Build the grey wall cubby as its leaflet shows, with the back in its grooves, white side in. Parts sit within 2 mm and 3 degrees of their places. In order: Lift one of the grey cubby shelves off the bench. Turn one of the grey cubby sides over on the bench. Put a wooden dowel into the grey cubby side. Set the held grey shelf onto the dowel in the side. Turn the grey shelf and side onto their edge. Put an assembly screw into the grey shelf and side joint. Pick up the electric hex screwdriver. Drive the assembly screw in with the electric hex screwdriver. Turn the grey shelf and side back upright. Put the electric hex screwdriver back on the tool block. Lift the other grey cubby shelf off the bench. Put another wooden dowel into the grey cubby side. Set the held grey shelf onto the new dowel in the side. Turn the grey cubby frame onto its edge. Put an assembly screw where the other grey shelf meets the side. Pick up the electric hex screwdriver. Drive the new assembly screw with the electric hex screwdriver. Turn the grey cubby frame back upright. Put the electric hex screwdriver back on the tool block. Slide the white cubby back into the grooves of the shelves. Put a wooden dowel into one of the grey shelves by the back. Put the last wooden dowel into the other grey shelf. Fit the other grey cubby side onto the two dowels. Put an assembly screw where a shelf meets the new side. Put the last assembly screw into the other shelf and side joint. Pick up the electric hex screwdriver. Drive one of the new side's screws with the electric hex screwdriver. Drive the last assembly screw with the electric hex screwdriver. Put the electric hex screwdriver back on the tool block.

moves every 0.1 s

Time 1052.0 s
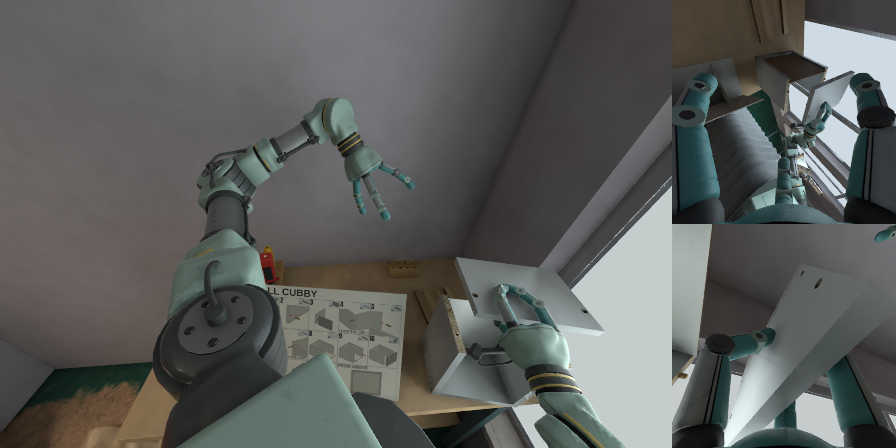C536 R590597319516495599505400495006t500482645i506507643m497506645e579630199 L532569368555579473580459544142t500582647i572459646m429459646e442550356 E557536

R491549479
R494542485500499496500
R496534490500499498500
R498524495
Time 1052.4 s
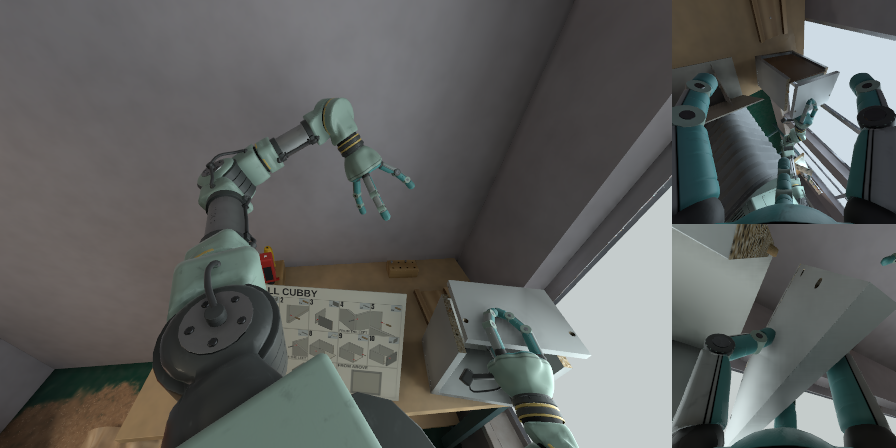C536 R588609315515495599501400495006t500482645i506507643m497506645e575634190 L533569369555579473580459544142t500582647i572459646m429459646e442550356 E557536

R499516497
R499508498
hold
hold
